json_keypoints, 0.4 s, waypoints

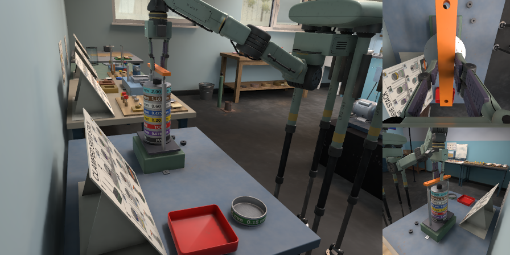R 854 -69 380, 0 0 -100, -100 0 0, 28. Base. Camera 1114 875 525, -36 -86 -37, -93 37 5
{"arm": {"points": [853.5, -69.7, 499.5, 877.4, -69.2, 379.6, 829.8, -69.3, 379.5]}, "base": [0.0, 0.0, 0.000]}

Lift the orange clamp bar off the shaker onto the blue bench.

{"arm": {"points": [781.7, -69.9, 486.5, 802.9, -70.8, 366.5, 761.1, -69.4, 366.4]}}
